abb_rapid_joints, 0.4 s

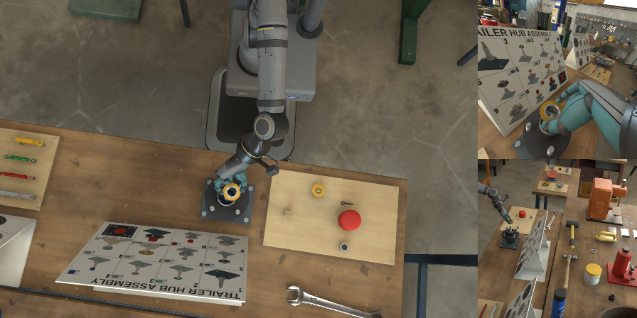R joints -7 3 -2 110 129 -44 -56, 533 -49 175, 51 11 -85, 21 -98 0, 25, tips 13 12 104, 12 63 105, 5 38 53. Torso joints 504. Base. Camera 685 -26 1172, -23 -1 -97, -8 100 1
MoveAbsJ [-6.8,2.5,-1.8,110.2,129.1,-44.4,-55.5], vmax, fine, tool0;
g_MoveTo 25.5;
Set_thumb [12.6,12.3,104.5];
Set_index [11.8,63.0,105.0];
Set_middle [5.1,37.6,53.1];
Set_torso [503.7];
Set_base [0.0,0.0,0.0];

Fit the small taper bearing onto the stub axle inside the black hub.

MoveAbsJ [-6.4,4.9,-2.4,109.6,127.0,-45.1,-51.5], vmax, fine, tool0;
g_MoveTo 10.0;
Set_thumb [13.7,26.7,101.7];
Set_index [13.7,48.5,102.3];
Set_middle [5.1,37.7,53.1];
Set_base [0.0,0.1,0.0];
